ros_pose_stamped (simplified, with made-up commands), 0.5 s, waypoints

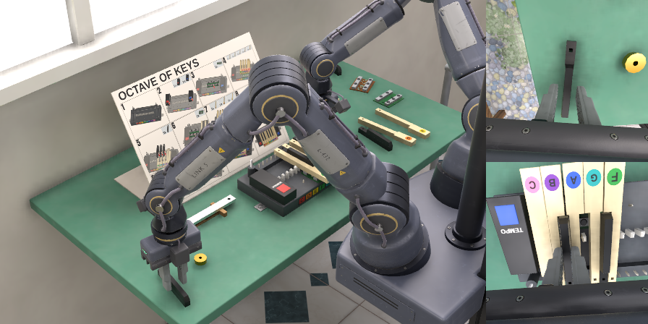R 411 -15 72, 0 1 -100, 0 100 1, 11. L 324 504 33, -1 0 -100, -18 -98 0, 25. Base. Camera -578 1160 1132, 59 -56 -59, -70 -72 -2
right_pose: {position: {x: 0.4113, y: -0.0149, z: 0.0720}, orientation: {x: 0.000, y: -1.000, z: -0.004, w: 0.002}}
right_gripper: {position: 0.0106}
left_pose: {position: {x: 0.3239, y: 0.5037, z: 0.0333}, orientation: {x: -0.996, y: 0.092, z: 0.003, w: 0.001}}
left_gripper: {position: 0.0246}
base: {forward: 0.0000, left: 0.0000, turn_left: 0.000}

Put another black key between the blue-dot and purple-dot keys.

right_pose: {position: {x: 0.4114, y: -0.0145, z: 0.0682}, orientation: {x: 0.000, y: -1.000, z: -0.005, w: 0.001}}
right_gripper: {position: 0.0256}
left_pose: {position: {x: 0.3238, y: 0.5035, z: 0.0274}, orientation: {x: -0.996, y: 0.088, z: 0.001, w: 0.005}}
left_gripper: {position: 0.0000}
